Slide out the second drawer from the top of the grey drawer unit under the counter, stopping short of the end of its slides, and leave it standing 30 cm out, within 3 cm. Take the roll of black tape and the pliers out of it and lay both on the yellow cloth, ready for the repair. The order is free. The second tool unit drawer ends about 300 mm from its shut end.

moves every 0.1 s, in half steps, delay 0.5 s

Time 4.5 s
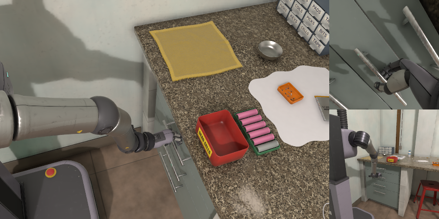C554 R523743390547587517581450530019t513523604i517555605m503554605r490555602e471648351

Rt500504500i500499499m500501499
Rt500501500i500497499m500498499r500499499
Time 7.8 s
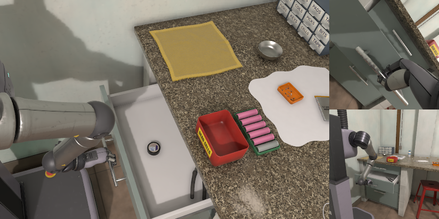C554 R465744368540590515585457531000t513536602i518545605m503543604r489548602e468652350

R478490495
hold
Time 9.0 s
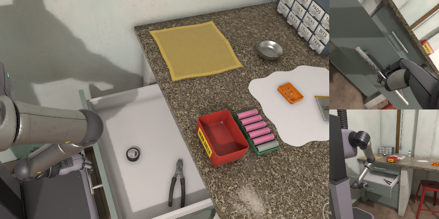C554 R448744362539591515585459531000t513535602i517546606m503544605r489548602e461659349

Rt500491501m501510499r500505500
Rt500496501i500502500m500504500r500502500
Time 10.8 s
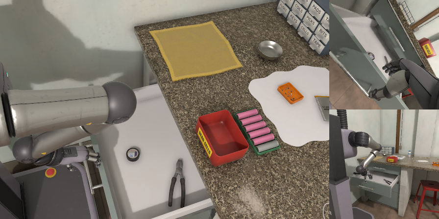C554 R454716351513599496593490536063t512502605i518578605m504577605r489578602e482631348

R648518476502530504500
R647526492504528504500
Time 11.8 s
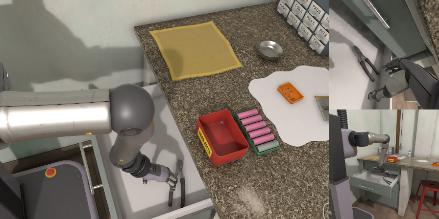C554 R512724343503600495600497496069t512499605i518580605m504580605r489580602e491608327

hold
hold
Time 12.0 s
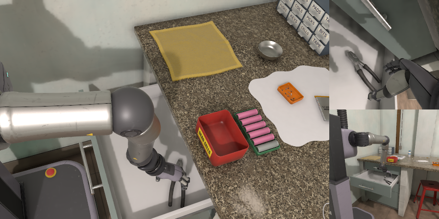C554 R522728346501600498600499491069t512499605i518580605m504580605r489580602e491612329

hold
hold
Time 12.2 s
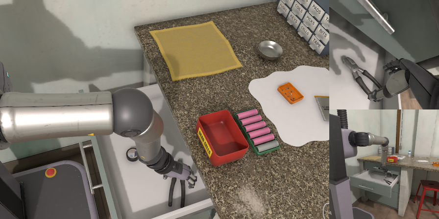C554 R527730348500600499599500489069t512499605i518580605m504580605r489580602e490615330

hold
hold
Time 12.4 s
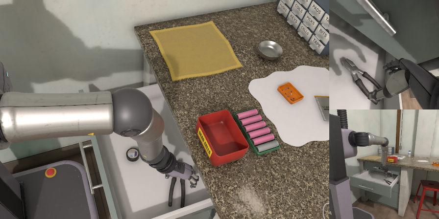C554 R527730349500600500599500489069t512499605i518580605m504580605r489580602e490615331

hold
R498524500
R496552500
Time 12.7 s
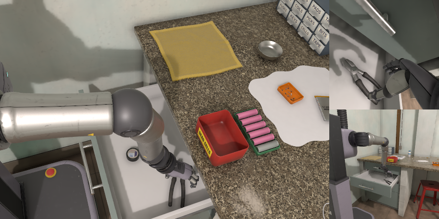C554 R527730349500600500599500489069t512499605i518580605m504580605r489580602e490615331

R496574500
R498578502
R498570502
R498556500
R498534500
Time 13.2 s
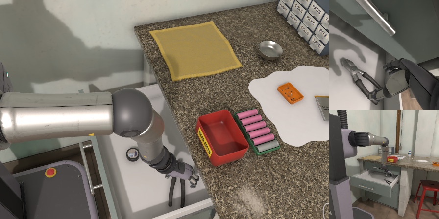C554 R528730349500600500599500489069t512499605i518580605m504580605r489580602e490616331

hold
hold
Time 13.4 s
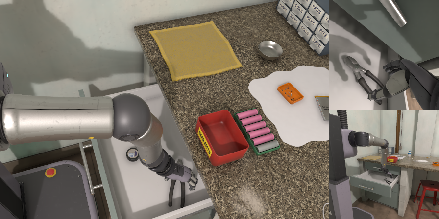C554 R527736349500600500599500489069t512499605i518580605m504580605r489580602e489622332

Rt500503500i500496500m500496500r500496500
Rt500504500i500495500m500495500r500495500
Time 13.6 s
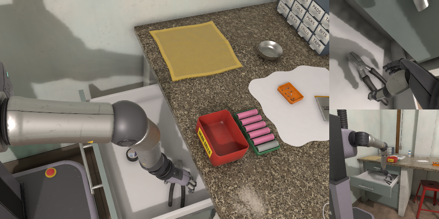C554 R527743349500600500599500489069t512499605i518580605m504580605r489580602e488628332

Ri500495500m500495500r500495500
Rt500503500i500495500m500495500r500495500
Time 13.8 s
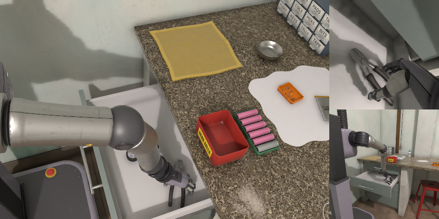C554 R527746348500600500599500489069t512499605i518580605m504580605r489580602e486632333

Rt500503500i500495500m500495500r500495500
Rt500503500i500495500m500495500r500495500
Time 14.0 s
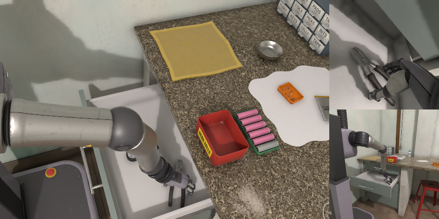C554 R527747349500600500599500489069t512499605i518580605m504580605r489580602e486633333

Rt500503500i500495500m499500500r500495500
R498500502t500503500i500495500m500501500r500495500
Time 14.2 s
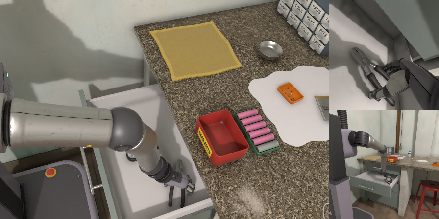C554 R527747349500600500599500489064t512501605i518577605m504577605r489577602e486633333

Rt500504500i500495500r500498500
Ri500495500r500501500
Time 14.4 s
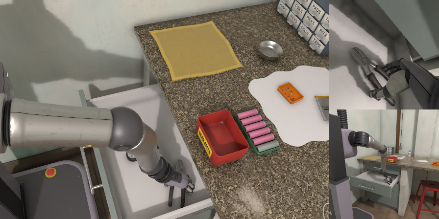C554 R527747349500600500599500489059t512503605i518574605m504574605r489575602e486633333

Rt500507500m500497500r501499500
Rt501522497i500488498m500493499r501497500
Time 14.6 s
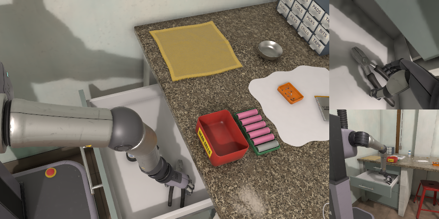C554 R527747348500600500599500489054t512504605i518571605m504572606r489572602e486633333

Rt503537491i499480496m500489498r500495499
Rt503539489i499478495m500490498r500494499
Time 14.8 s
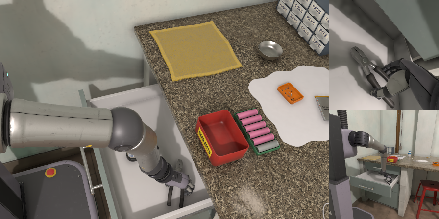C554 R527747348500600500599500489052t512506605i518569605m503572606r489569602e486633333

R500496500t504540487i499475493m500487497
R500480500i500474493r501494499
R500460500
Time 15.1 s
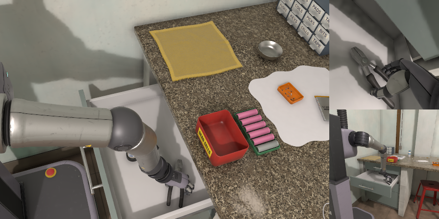C554 R527747349500600500599500489050t512507605i518567605m504572606r489569602e486633333

R500440500t502539487
R498430500
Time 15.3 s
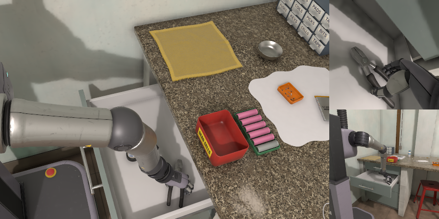C554 R527747349500600500599500489046t513509605i518567605m504569605r490569602e486633333

R498434500e517438489
R498448500500502500500e513454489
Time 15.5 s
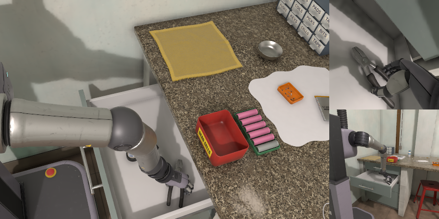C554 R527747349500600500599500489045t513510605i517567605m503568605r489568602e486633333

R498468500
hold
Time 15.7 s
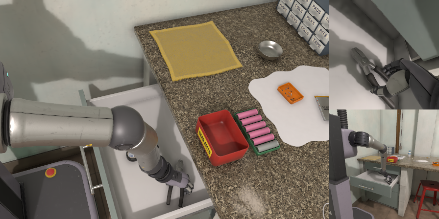C554 R527746349500600500599500489045t514510605i518566605m503568605r489568602e487631333

R500492502
hold
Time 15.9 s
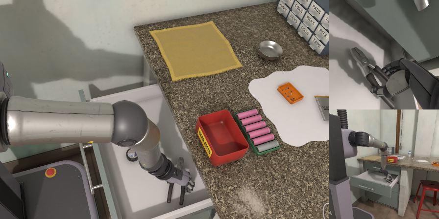C554 R527740349500600500599500489045t514510605i518566605m503568605r490568602e489625332

hold
hold
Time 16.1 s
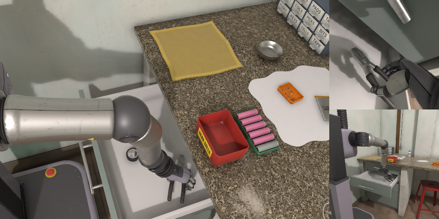C554 R527735348500600500599500488045t514510605i518566605m503568605r490568602e490621331

R477480511498498500500
R453460523498494502500t500539487
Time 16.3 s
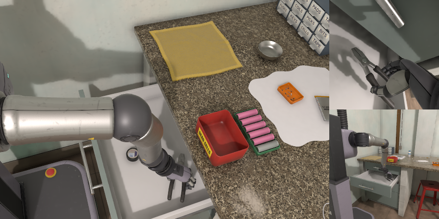C554 R527734348500600500599500488045t514510605i518566605m503568605r490568602e490619331

R426438538498492504500
R409422547496490506500
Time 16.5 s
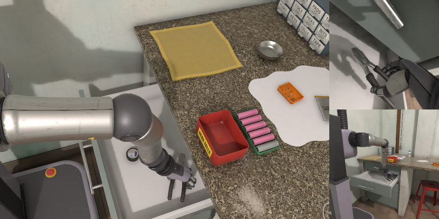C554 R527733348500600500599500488045t514510605i518566605m503568605r490568602e490619331

R405412555496488506500
R410404561496486506500
R424398570496484508500
